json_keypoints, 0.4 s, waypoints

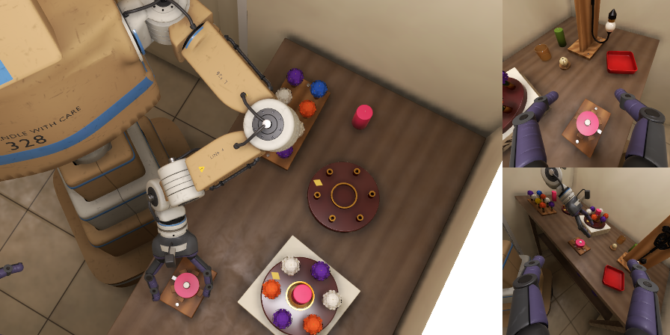R 361 -211 285, 29 83 -48, 95 -20 23, 126, tips 0 -74 146, 0 74 147. L 467 59 152, 72 -31 -62, -39 -92 0, 89, tips 0 53 146, 0 -52 147. Base. Camera 608 156 1422, -24 12 -96, 46 89 0
{"right": {"points": [326.6, -310.5, 342.3, 291.3, -196.5, 268.1, 430.6, -225.4, 301.4], "thumb": [0.0, -74.4, 146.1], "index": [0.0, 73.6, 146.7]}, "left": {"points": [379.9, 95.9, 226.1, 445.9, 9.0, 152.2, 488.0, 109.4, 151.9], "thumb": [0.0, 53.0, 146.2], "index": [0.0, -52.5, 146.9]}, "base": [0.0, 0.0, 0.000]}

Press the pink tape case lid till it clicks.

{"right": {"points": [326.5, -310.0, 342.4, 291.3, -196.1, 268.0, 430.6, -224.9, 301.5]}, "left": {"points": [393.1, 90.2, 223.0, 462.5, 1.6, 154.0, 505.0, 102.9, 154.2], "thumb": [0.0, 53.4, 146.2], "index": [0.0, -53.2, 146.8]}}
